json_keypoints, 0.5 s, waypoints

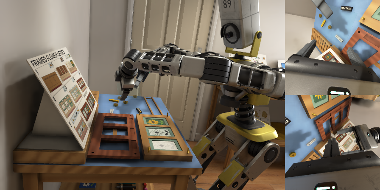R 449 -186 158, 59 56 -58, 3 71 71, 2. L 533 -143 156, -3 -71 -71, 2 71 -71, 98. Base. Camera 783 739 403, -36 -89 -28, -93 34 10
{"right": {"points": [377.6, -252.7, 227.6, 448.4, -193.5, 150.1, 448.9, -178.0, 165.6]}, "left": {"points": [535.9, -58.6, 241.0, 533.9, -101.6, 114.3, 531.3, -185.0, 197.6]}, "base": [0.0, 0.0, 0.000]}

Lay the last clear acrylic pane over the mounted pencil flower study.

{"right": {"points": [378.9, -253.9, 227.6, 449.7, -194.2, 150.7, 450.3, -180.0, 164.8]}, "left": {"points": [536.8, -64.7, 235.2, 534.9, -108.6, 109.7, 532.2, -190.0, 190.7]}, "base": [0.1, 0.0, 0.000]}
